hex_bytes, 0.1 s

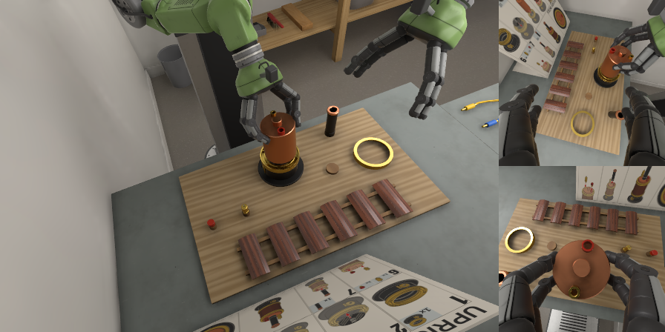R 1 461 420, 28 83 -48, -86 -1 -52, 62, tips 19 -39 146, 18 39 146, -18 39 146, -18 -40 146. L 200 361 403, -52 78 -33, -54 0 84, 126, tips 18 74 147, 18 -74 147, -18 -74 147, -18 74 146. Base. Camera 620, -11 81 57, 99 13 0

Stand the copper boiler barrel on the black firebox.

7FB80480E7F07DF80DA04800800800800800800800800800800800800800800800800800800000800800800800800800800800800800800800800800800
